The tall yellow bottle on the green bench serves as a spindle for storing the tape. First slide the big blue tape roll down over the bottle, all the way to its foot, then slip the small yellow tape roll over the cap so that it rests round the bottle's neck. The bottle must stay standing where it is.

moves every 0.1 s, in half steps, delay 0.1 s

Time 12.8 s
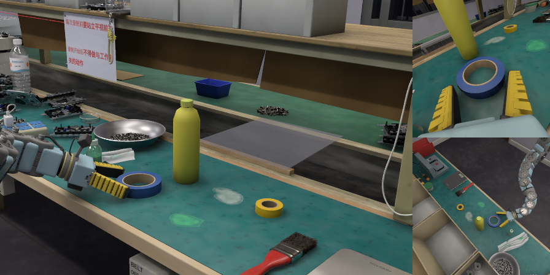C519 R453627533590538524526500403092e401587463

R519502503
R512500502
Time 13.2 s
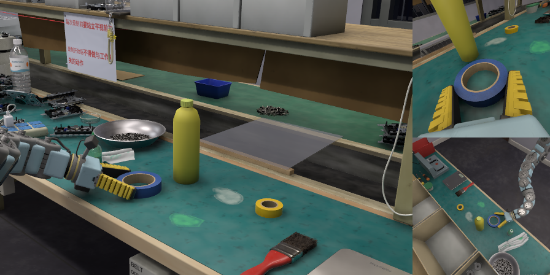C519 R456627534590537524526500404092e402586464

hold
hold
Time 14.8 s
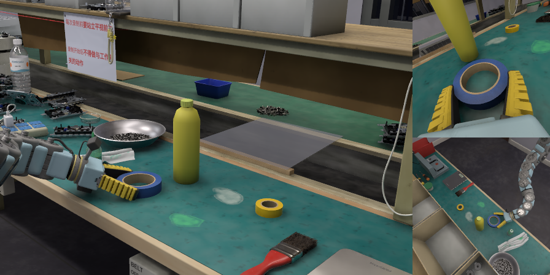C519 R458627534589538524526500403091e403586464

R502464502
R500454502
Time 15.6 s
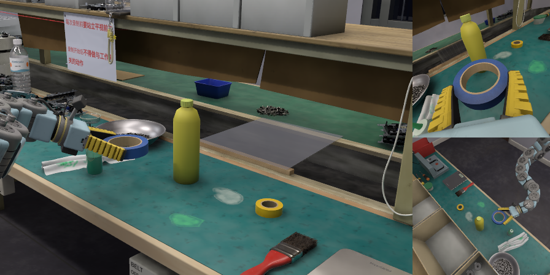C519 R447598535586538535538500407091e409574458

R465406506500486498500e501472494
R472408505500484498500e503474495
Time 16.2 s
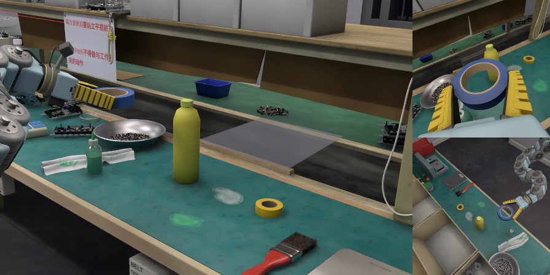C519 R444570537576538552556500417091e414566454

R560440504502476500500e539498469
R566440505504474497500e550490469
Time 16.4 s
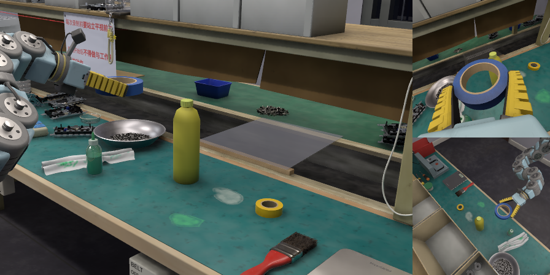C519 R450563538571539558563500423091e419565452

R570452506502478498500e556482472
R570470508502486498500e555478479
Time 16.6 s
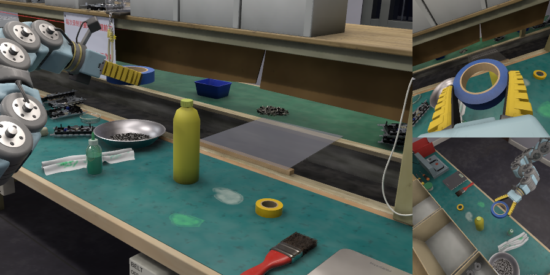C519 R458557538566539564570500428091e425563449

R571498512502496498500
R573522514502504500500
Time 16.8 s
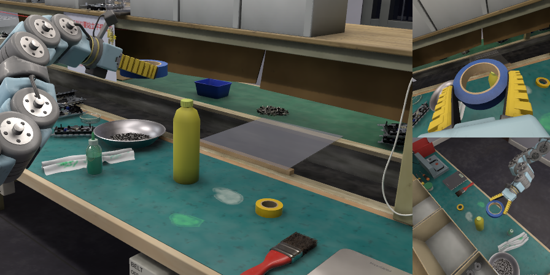C519 R466557540565538566571500430091e430561448

R565532515502508500500
R559534512500510498500
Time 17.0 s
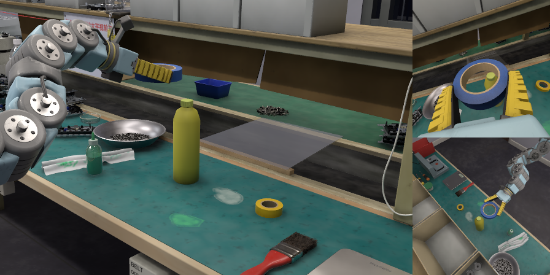C519 R474561542567538564569500428091e432562449

R544530509500510498500
R530520507502508500500
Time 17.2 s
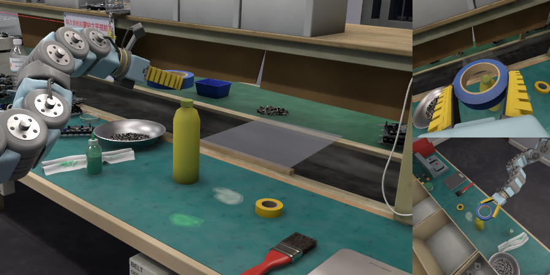C519 R479564543569538561566500425091e432563451

R519514503
R509506503500502500500
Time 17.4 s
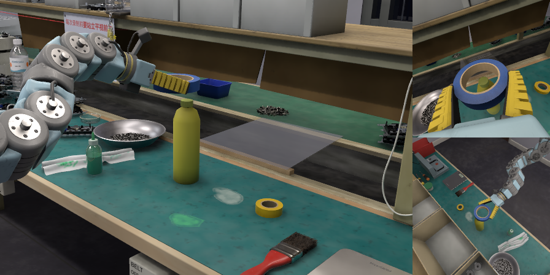C519 R482566543570538560565501424091e432564452

R502502500
R500500500
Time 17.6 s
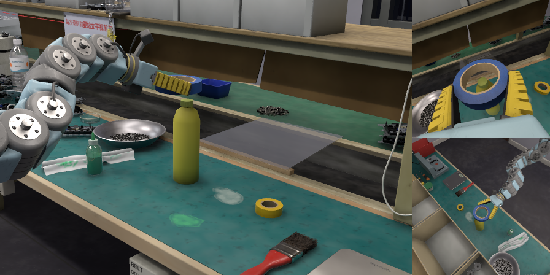C519 R482566543571538560565500424091e432564452

hold
hold
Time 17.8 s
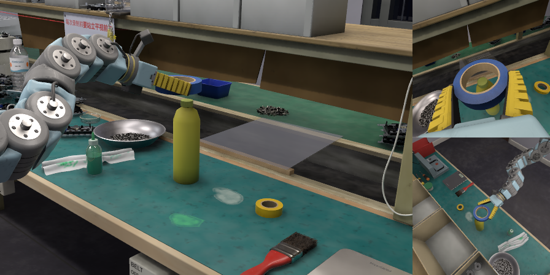C519 R482566543571538560565500424091e432564452

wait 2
R513508514
R525520528
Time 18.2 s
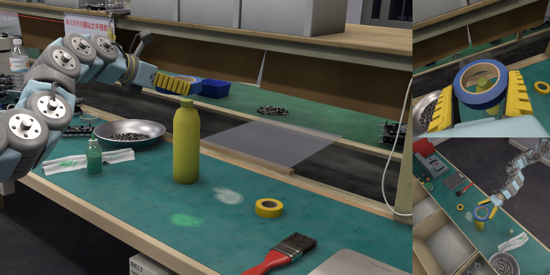C519 R483567545571538560565500424091e432564453

R523536529500500498500
R513550516
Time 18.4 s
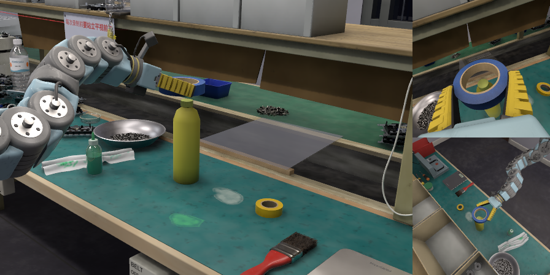C519 R486569548571538560565500424091e432565456

R505562503
R500566500e481540497
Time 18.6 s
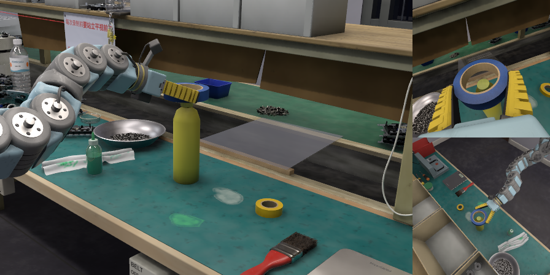C519 R487577549571537560565500424091e431568456

R500568498e479542497
R500568498
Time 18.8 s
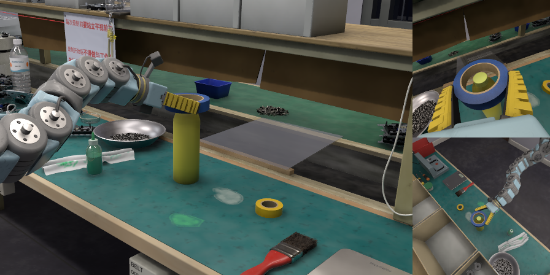C519 R487585549571537560564500424091e428573456

R500568500
R498572500
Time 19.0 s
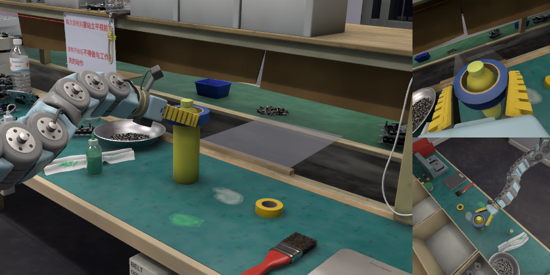C519 R487590549571537560565500424091e427577456

R498582500
R498590500
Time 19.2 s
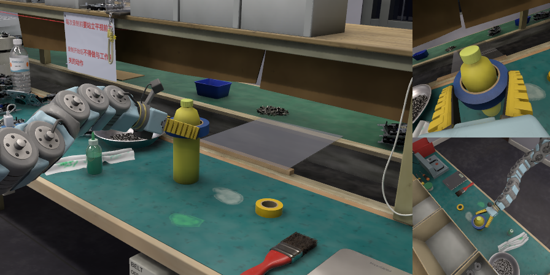C519 R487599549571537560564500424091e424581456

R498592498
R498584498
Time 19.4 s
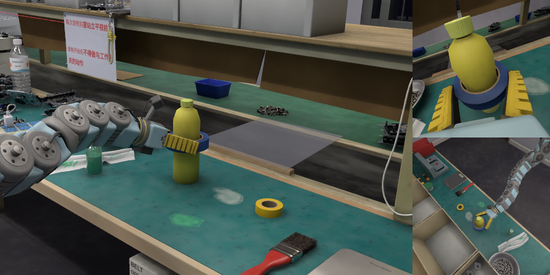C519 R487609549571537560565500424091e422585457

R498570498
R498554500
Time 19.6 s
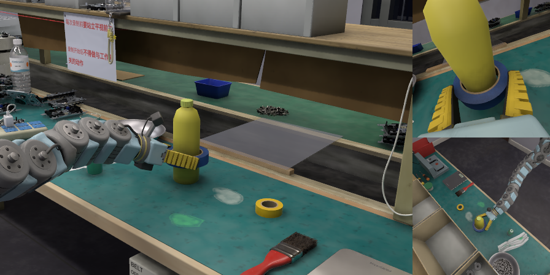C519 R487618549571537560565500424091e419589458

R498544498
R498534498
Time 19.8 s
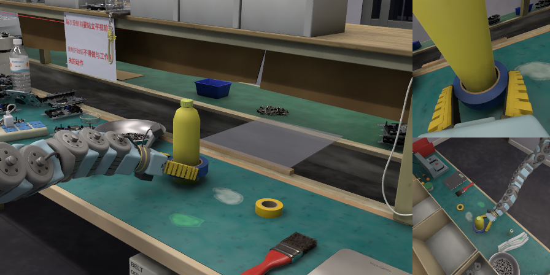C519 R487623549571537560565500424091e418590459

R500522498
R498508500
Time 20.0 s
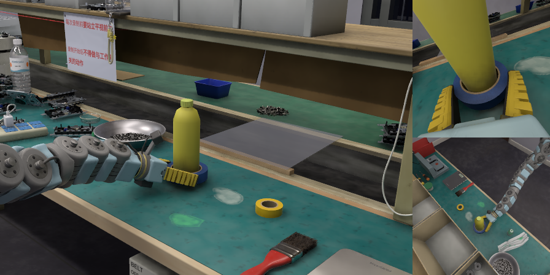C519 R487627549571537560565500424091e417591459

hold
hold
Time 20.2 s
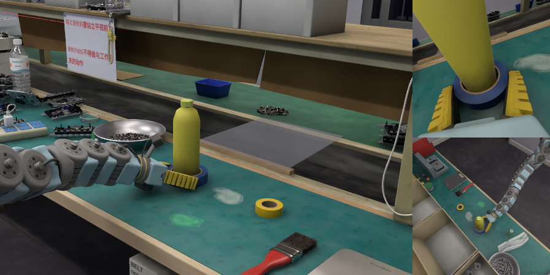C519 R487627549571537560565500424091e417591459

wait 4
R500500502
hold
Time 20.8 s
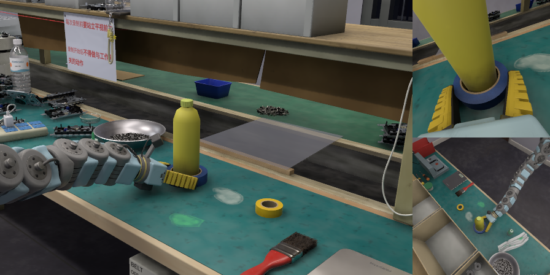C519 R487627549571537560565500424091e417591460

hold
hold
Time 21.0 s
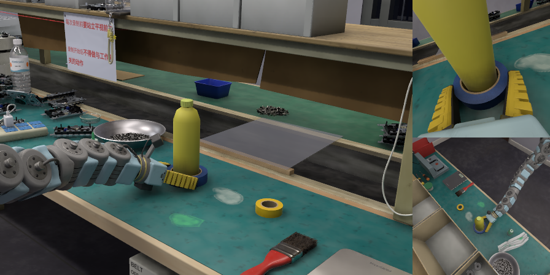C519 R487627549571537560565500424091e417591460

R500498500500500500510
hold
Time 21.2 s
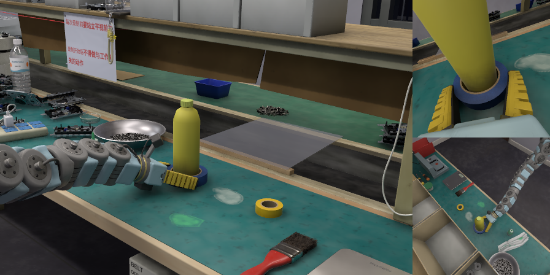C519 R487627549571537560565500424092e417591460

hold
R493498495
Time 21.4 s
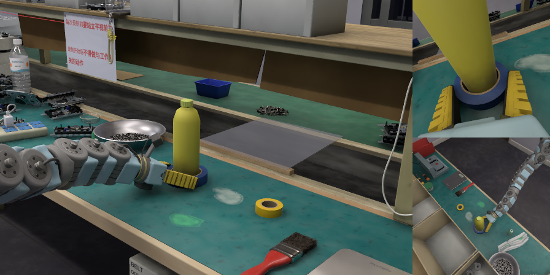C519 R487627549571537560565500424092e417591460

R486494488
R476490478
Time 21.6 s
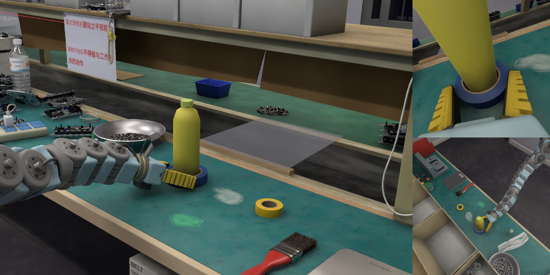C519 R485626548571537560565500424092e417592458

R471488472
R481490483
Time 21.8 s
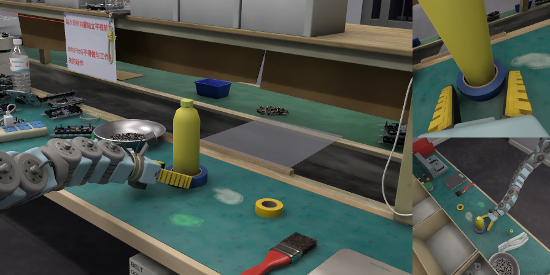C519 R481625545571538560565500424092e416592453

R497498494
R502498502
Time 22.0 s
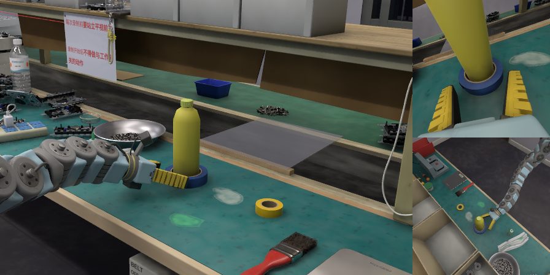C519 R481624544571538560565500424092e416592452

hold
R497498496
